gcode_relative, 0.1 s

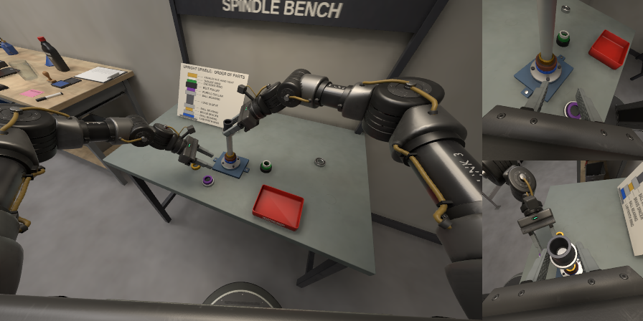R 661 73 219, 6 76 -65, 100 -9 0, 50. L 606 154 93, 6 -76 -64, -100 -9 0, 54. Camera 130 4 624, 67 3 -74, 4 -100 0

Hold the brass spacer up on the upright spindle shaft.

T1 G91 G1 X3.8 Y-8.2 Z8.0 A-0.1 B0.1 C-0.8 S39.7
T2 G91 G1 X14.3 Y-8.8 Z3.8
